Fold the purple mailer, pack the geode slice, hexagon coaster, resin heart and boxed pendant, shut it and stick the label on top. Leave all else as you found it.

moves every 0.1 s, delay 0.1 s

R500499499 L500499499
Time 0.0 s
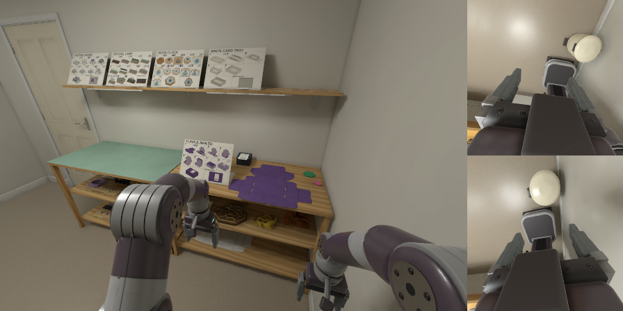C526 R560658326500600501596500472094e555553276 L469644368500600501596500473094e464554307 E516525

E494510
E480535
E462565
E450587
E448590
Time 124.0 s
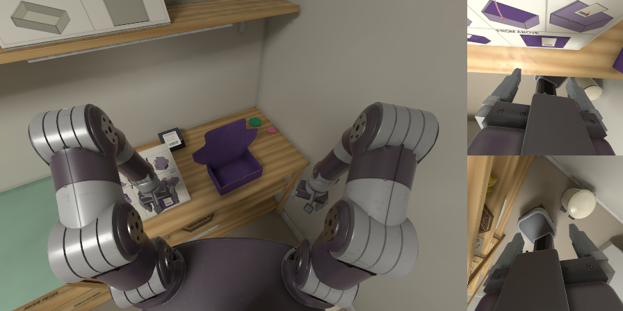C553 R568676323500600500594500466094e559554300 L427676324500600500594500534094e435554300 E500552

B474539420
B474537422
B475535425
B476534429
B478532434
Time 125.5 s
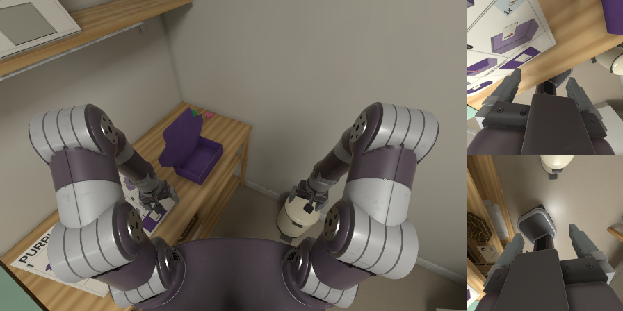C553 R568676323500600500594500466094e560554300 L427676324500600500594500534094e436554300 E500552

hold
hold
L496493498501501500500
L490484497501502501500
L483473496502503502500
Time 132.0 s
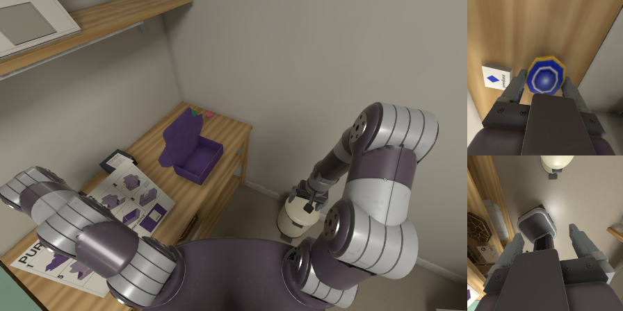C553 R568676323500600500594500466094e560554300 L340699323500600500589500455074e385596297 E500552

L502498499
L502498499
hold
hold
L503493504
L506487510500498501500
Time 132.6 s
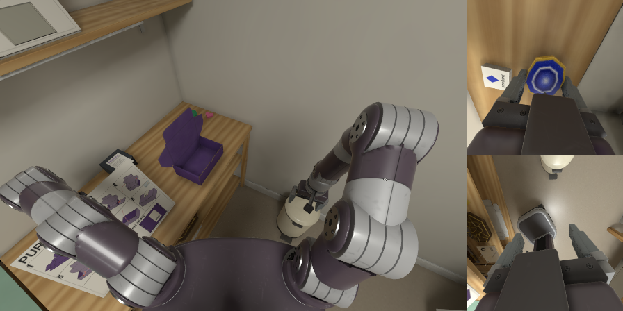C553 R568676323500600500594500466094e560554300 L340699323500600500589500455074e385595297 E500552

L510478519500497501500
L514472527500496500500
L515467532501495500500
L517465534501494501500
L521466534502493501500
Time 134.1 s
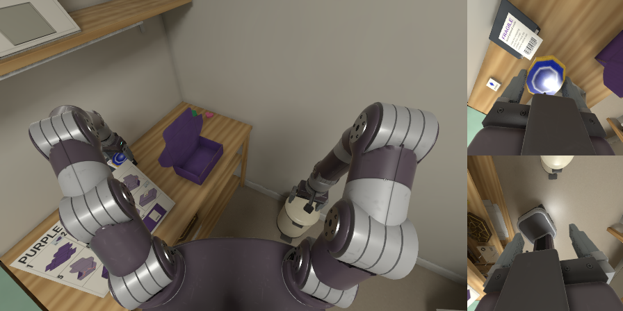C553 R568676323500600500594500466094e560554300 L377657371492599513600509499074e416567313 E500552

L547482503504491498500
L550483498503492497500
L551485496502492497500
L551488496501492497500
L550493496499492496500
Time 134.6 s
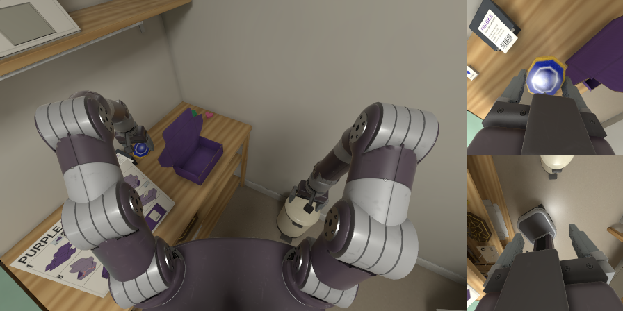C553 R568676323500600500594500466094e560554300 L403648374492598518599506516074e430556308 E500552

L550500497496492496500
L550507499493493496500
L550513499491493496500
L547516501490492495500
L540522505492492496500
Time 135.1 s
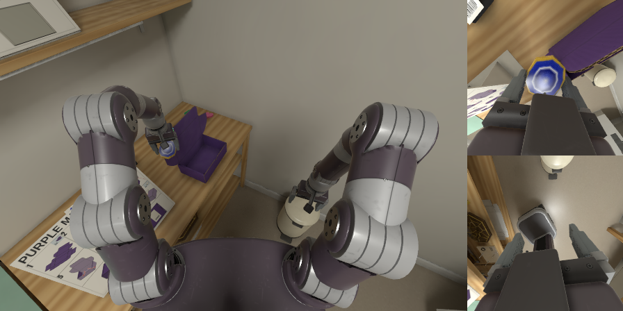C553 R568676323500600500594500466094e560554300 L430650373495600509595502530074e442555311 E500552

L530529511495492497500
L520537517498491498500
L512542521500491499500
L508542522501491500500
L506538521502491500500
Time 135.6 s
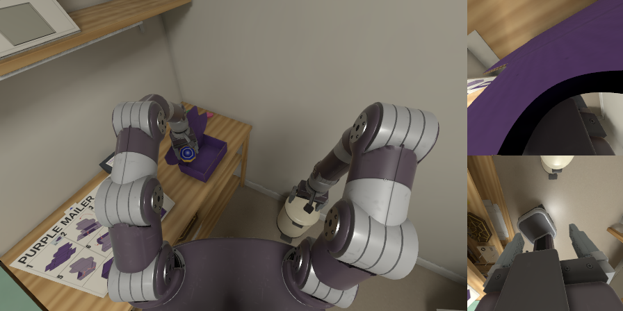C553 R568676323500600500594500466094e559554300 L445667380499600498589501546073e448570324 E500552

L504528515502494500500
L502519509501496500500
L501509504
hold
L499500499
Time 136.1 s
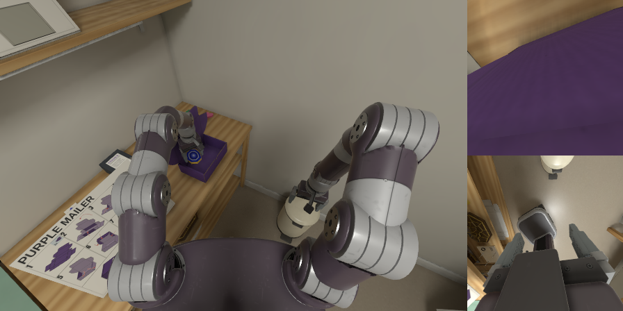C553 R568676323500600500594500466094e560554299 L448681388499600499584501555073e449583332 E500552

hold
hold
hold
L499499499
L498499499
hold
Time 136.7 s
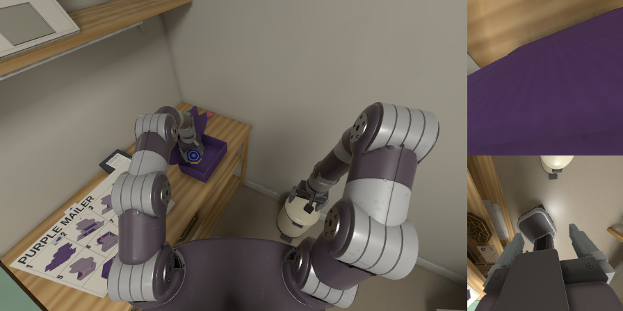C553 R568676323500600500594500466094e560554300 L448681388499600499584501555073e449583332 E500552

hold
hold
L504503503
L508508508501500500500
L509518510
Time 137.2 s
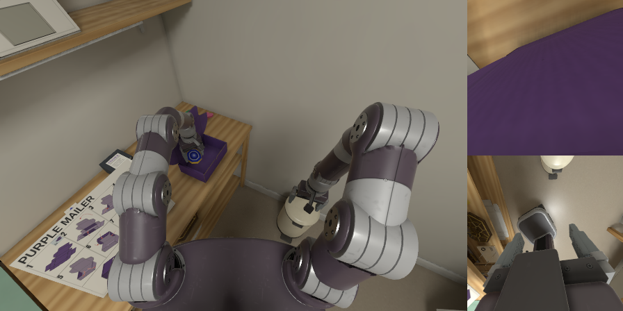C553 R568676323500600500594500466094e560554300 L449682389499600499584501555073e449584332 E500552

L508528509
L505534504501499499500
L502536501
L500532499
L499525498
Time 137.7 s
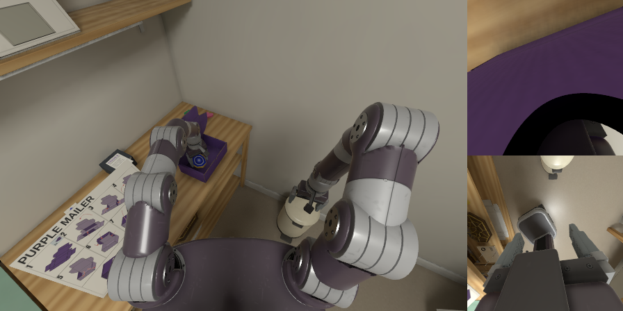C553 R568676323500600500594500466094e560554299 L452699392500600500583500556073e451599337 E500552

L499515499
L500507499
L500503499
L500500499500500500510
hold
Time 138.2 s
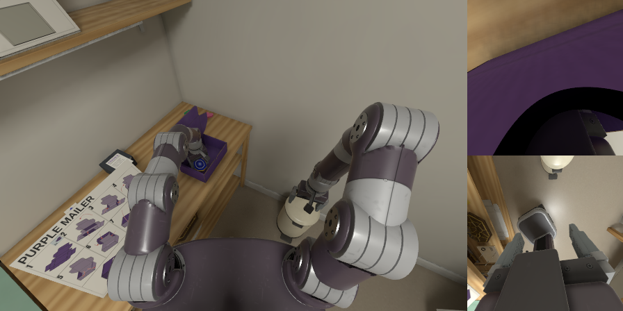C553 R568676323500600500594500466094e560554299 L451706392500600500583500556076e451605338 E500552

hold
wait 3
L500495498
L500491497
L500489493
L499490488
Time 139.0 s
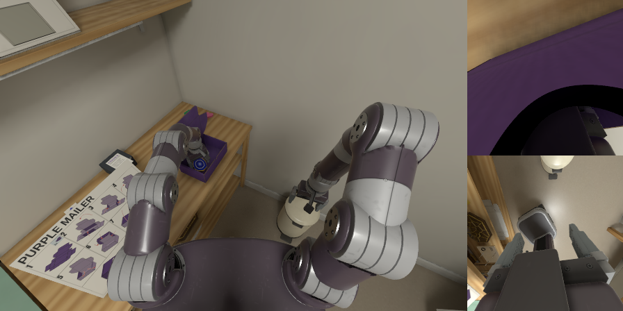C553 R568676323500600500594500466094e560554299 L451704392500600500583500556083e451603337 E500552

L496493485
L494496485
L494498485
L494500485
L494499488
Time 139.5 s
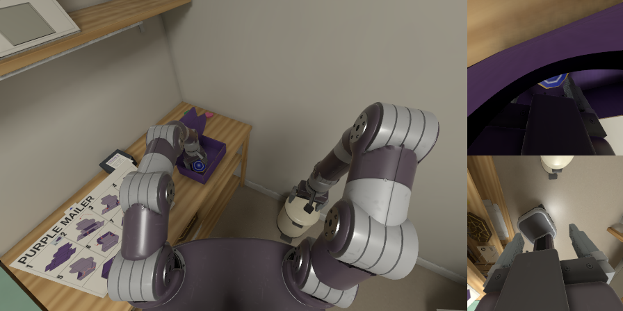C553 R568676323500600500594500466094e560554300 L449701385500600501583499556083e450595335 E500552

L496499491
L498499495
hold
hold
L501492501
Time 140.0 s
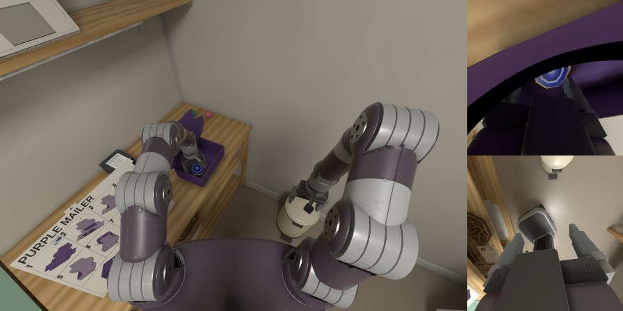C553 R568676323500600500594500466094e560554300 L448701382500600500583500556083e449593334 E500552

L503483502
L505470502
L505459501500500500497
L501454494
L495455486501500500500
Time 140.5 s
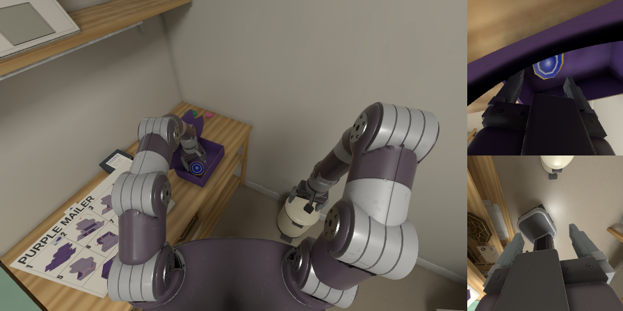C553 R568676323500600500594500466094e560554299 L450689383500600501583500556082e450584331 E500552

L488457478501499500500
L482460472501499500500
L479462469501498500500
L478463467502498501500
L476465468502498501500
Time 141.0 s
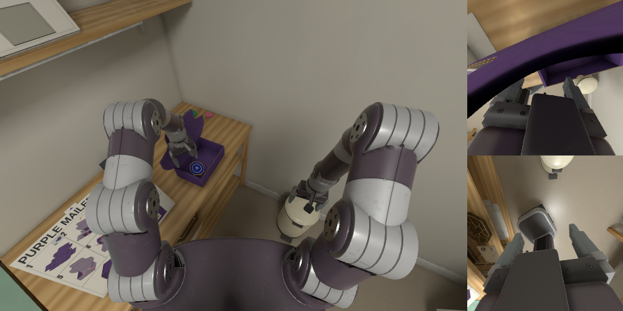C553 R568676323500600500594500466094e560554300 L443666371500600504582498557080e446563317 E500552

L473466470502497501500
L467468475502496502500
L461471479503495503500
L457474482505494504500
L455475484506493504500
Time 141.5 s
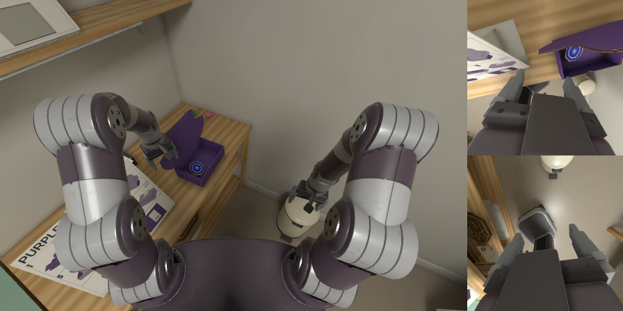C553 R568676323500600500594500466094e560554300 L426649357497599511578496562080e441548299 E500552

L454474485505493504500
L453474485505493505500
L453476485506493505500
L453479485505493505500
L452488487504494504500
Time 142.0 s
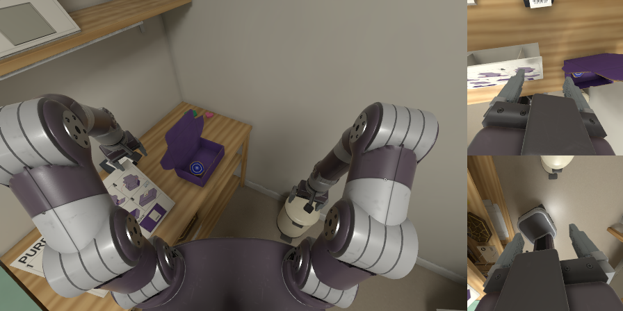C553 R568676323500600500594500466094e560554300 L402635349488597521570493571080e436543286 E500552

L451498490503495504500
L450510492501496504500
L451518494499496503500
L451522495499496503500
L451523495500496504500
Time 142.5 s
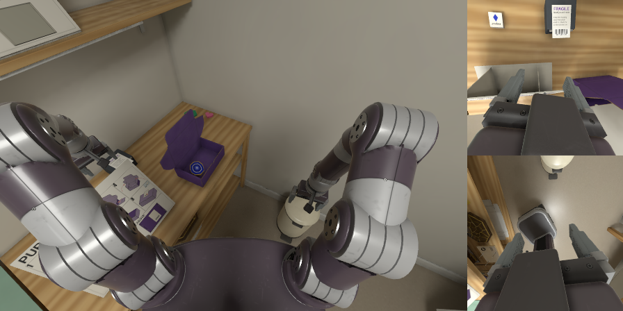C553 R568676323500600500594500466094e560554300 L375637344481595523564494577080e426546287 E500552

L451523494500497504500
L451522493500497503500
L453524493500497503500
L455527492499497503500
L458531490500497503500
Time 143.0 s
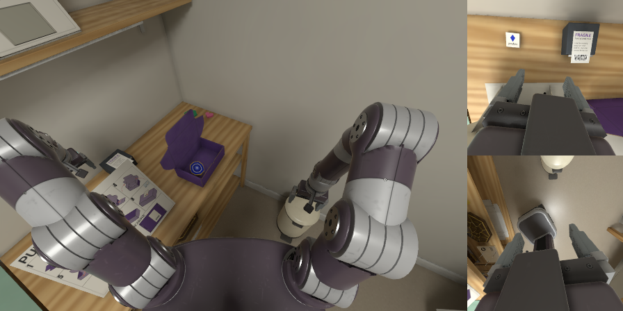C553 R568676323500600500594500466094e560554300 L349650342476595521560497580080e409558293 E500552

L462534488
L465537487500498502500
L468538486500498502500
L468539485500498502500
L468539485501498502500
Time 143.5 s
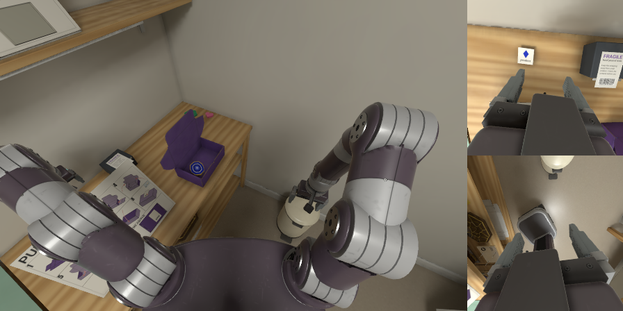C553 R568676323500600500594500466094e560554300 L329669336474594519557499582080e393576295 E500552

L470538486501498502500
L472534487
L479525490500499501500
L487516493500499501500
L494507496
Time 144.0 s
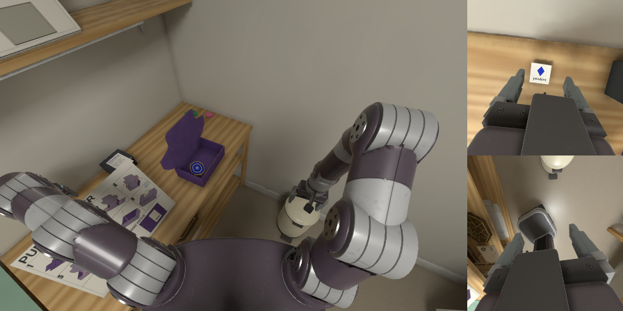C553 R568676323500600500594500466094e561554300 L313688330473594519554499584080e382597293 E500552

hold
hold
hold
hold
hold
hold
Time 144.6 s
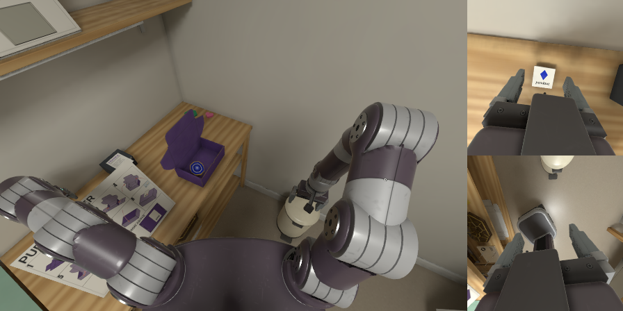C553 R568676323500600500594500466094e560554300 L311691329471594519554500584080e381600293 E500552

L502498499
hold
hold
hold
L501505499500499500500
L502513499500498500500
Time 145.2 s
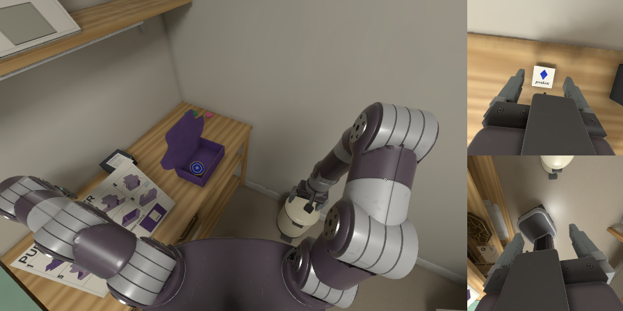C553 R568676323500600500594500466094e560554300 L312691329471594519554500584080e381599293 E500552

L502519499500497501500
L501522499
L502522499500499500500
L501519499
L501514499
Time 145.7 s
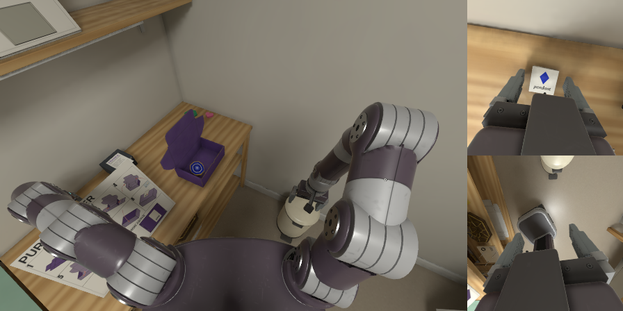C553 R568676323500600500594500466094e560554300 L312702329471594517551500586080e381608294 E500552

L501509499
L501503499
hold
L501503499500500500460
L501503499500500500460
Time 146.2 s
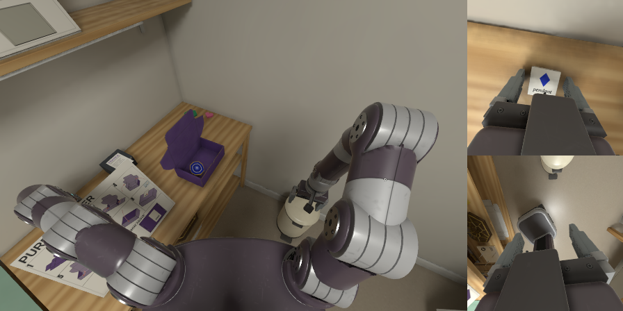C553 R568676323500600500594500466094e560554300 L312705329470594518551500586078e380612294 E500552

L501503499500500500460
L501503499500500500490
L501499499500500500490
L501492499500500500490
L501485499
L501480499
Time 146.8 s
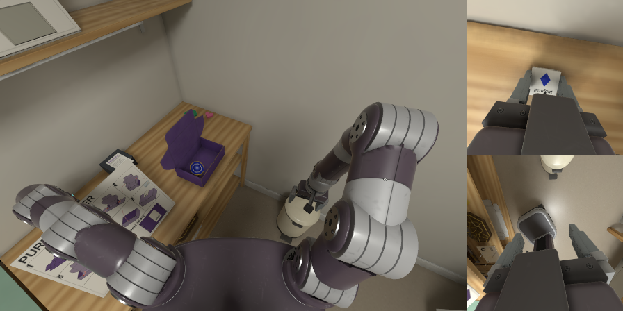C553 R568676323500600500594500466094e560554300 L312704329470594518551500586053e381610294 E500552

L501484499
hold
hold
hold
L505491500
